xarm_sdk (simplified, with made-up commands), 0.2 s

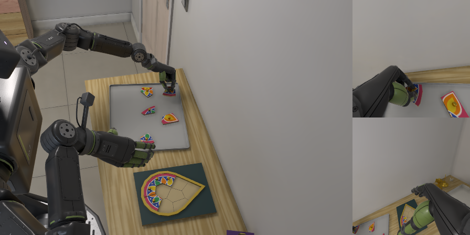R 387 -73 449, 33 65 -68, 87 -50 -6, 96, tips 15 -12 123, 21 106 124, 4 106 125, -13 107 122, -28 104 102. L 558 481 72, 20 -41 -89, -90 -43 0, 0, tips 15 -35 124, 16 -55 126, 6 -45 65, -10 -42 58, -22 -41 52. Base. Camera 390 -673 1264, 12 63 -77, 99 -9 8
right.set_servo_cartesian([387.0, -72.7, 449.0, -175.0, -46.8, 56.6])
right.set_gripper_position(850)
right.move_thumb(14.9, -12.0, 123.1)
right.move_index(21.1, 105.6, 124.2)
right.move_middle(3.9, 106.3, 125.3)
right.move_ring(-12.5, 106.7, 121.6)
right.move_little(-28.2, 104.3, 102.2)
left.set_servo_cartesian([557.6, 480.9, 72.4, -179.8, -27.1, -64.5])
left.set_gripper_position(0)
left.move_thumb(14.9, -35.1, 124.3)
left.move_index(16.1, -55.1, 125.9)
left.move_middle(6.4, -45.0, 64.7)
left.move_ring(-9.6, -41.8, 57.8)
left.move_little(-21.7, -40.9, 52.3)
base.move(0.0, 0.0, 0.0)

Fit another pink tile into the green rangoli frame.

right.set_servo_cartesian([387.1, -72.8, 449.0, -175.0, -46.7, 56.6])
left.set_servo_cartesian([553.3, 427.7, 84.0, -179.9, -27.3, -63.9])
left.set_gripper_position(3)
left.move_thumb(16.0, -43.5, 121.5)
left.move_index(17.1, -47.3, 123.4)
left.move_middle(6.4, -45.0, 64.6)
left.move_ring(-9.7, -41.9, 57.6)
left.move_little(-21.1, -40.2, 52.8)
base.move(0.1, 0.0, 0.0)
